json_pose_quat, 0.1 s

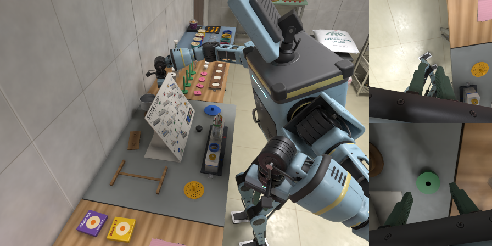R 519 -557 67, 0 1 -100, -8 -100 -1, 69. L 254 403 276, 0 0 -100, 75 -66 0, 20. Base. Camera 503 768 916, -7 -76 -64, -99 11 -3
{"right": {"position": [0.519, -0.557, 0.067], "rotation": [0.004, -0.999, 0.039, 0.001], "gripper": 0.069}, "left": {"position": [0.254, 0.403, 0.276], "rotation": [0.000, 0.911, 0.412, 0.001], "gripper": 0.020}, "base": [0.000, 0.000, 0.000]}

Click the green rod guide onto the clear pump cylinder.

{"right": {"position": [0.521, -0.550, 0.061], "rotation": [0.004, -0.999, 0.039, 0.000]}, "left": {"position": [0.253, 0.403, 0.276]}}
